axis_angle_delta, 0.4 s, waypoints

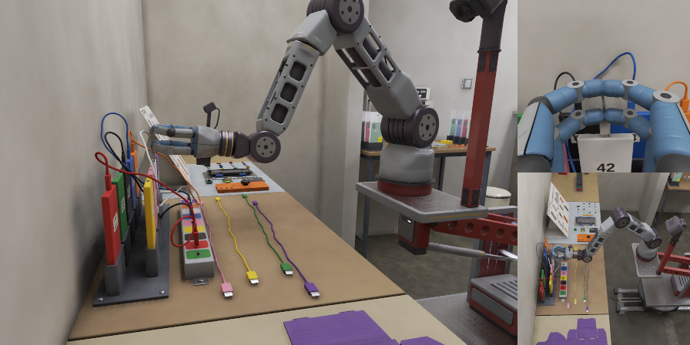R 1053 150 219, 99 -1 12, -1 -100 1, 0, tips 19 -5 131, 18 5 131, -18 8 130, -18 -8 130. Base. Camera 1008 977 310, -23 -95 -21, -97 23 0

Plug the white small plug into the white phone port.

position: 0.0 0.0 -0.1; rotation: -0.58 0.82 -0.01 0.6; thumb: 0.0 1.1 -0.7; index: 0.0 -1.6 -1.1; middle: 0.0 -1.4 -0.9; ring: 0.0 1.4 -0.9
base: 0.0 0.0 0.0
